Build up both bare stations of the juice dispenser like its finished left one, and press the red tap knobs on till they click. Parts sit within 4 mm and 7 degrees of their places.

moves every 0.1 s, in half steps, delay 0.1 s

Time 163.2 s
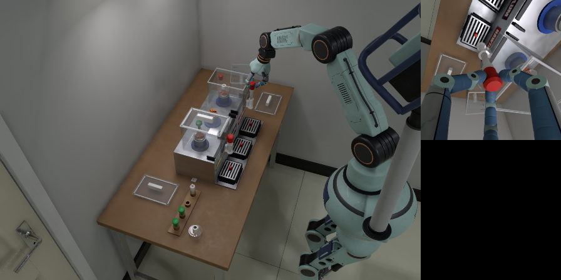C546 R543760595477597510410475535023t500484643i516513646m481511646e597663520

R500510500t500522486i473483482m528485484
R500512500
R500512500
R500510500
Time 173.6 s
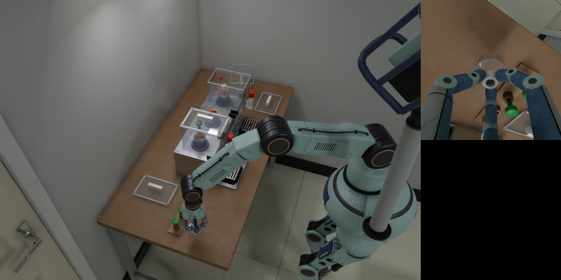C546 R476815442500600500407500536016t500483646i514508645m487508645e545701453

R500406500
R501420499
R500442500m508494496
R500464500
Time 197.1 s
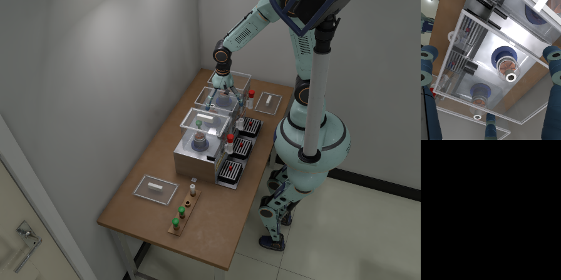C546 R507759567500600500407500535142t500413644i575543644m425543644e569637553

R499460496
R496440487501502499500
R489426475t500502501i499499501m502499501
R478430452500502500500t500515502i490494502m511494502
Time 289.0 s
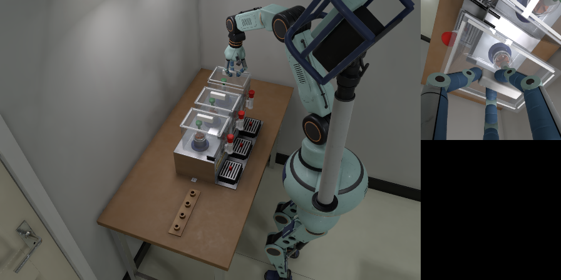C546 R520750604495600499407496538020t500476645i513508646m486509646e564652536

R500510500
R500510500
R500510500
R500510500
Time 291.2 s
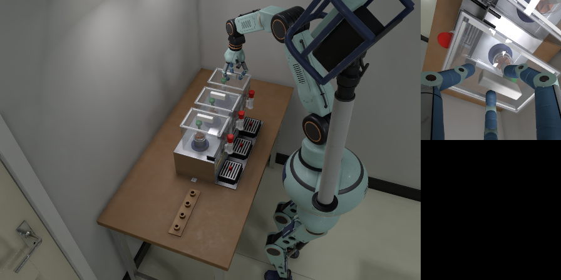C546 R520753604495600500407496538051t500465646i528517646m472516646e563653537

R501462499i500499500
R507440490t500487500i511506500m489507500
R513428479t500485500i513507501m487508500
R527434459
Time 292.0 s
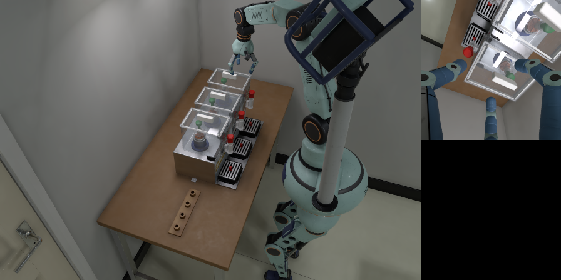C546 R529734590495600500407495538079t500452647i541524647m459524647e574641520

R560500407
R559506412
R555510416
R546510427
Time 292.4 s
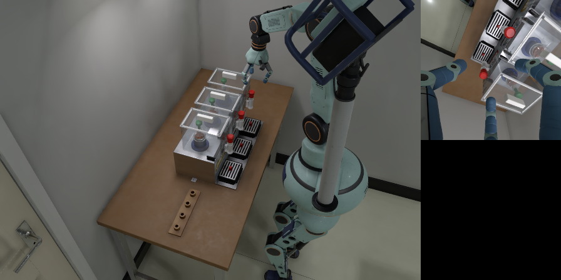C546 R543734570495600500407495538079t500452647i542524647m459524647e585635501

R533510448
R520508472
R507504490
hold
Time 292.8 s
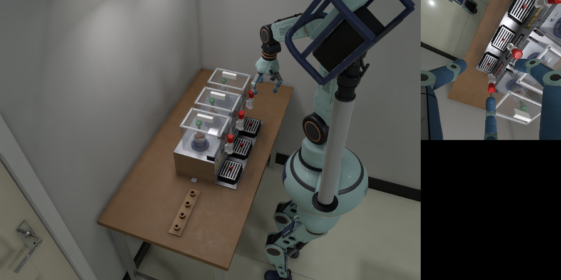C546 R551736558495600500407495538079t500452647i542524647m459524647e591633491

R500500500
hold
hold
hold
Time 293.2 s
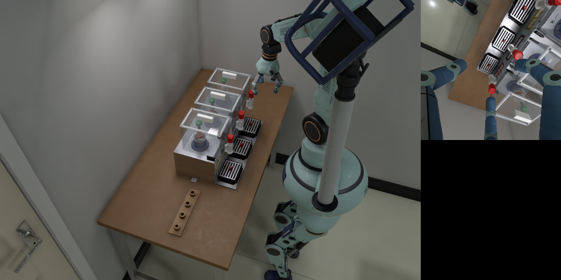C546 R551736558495600500407496538079t500452647i542524647m459524647e591633491

hold
hold
hold
hold
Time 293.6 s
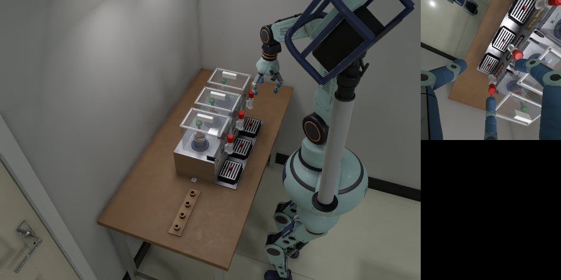C546 R551736558495600500407496538079t500452647i542524647m459524647e591633491

hold
hold
hold
hold
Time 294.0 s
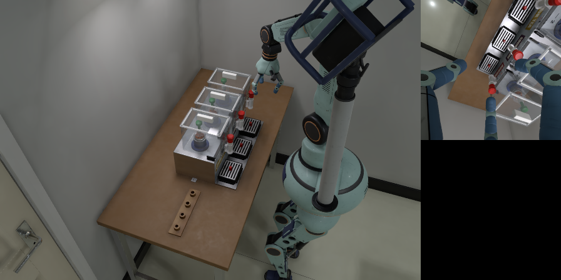C546 R551736558495600500407496538079t500452647i542524647m459524647e591633491

done
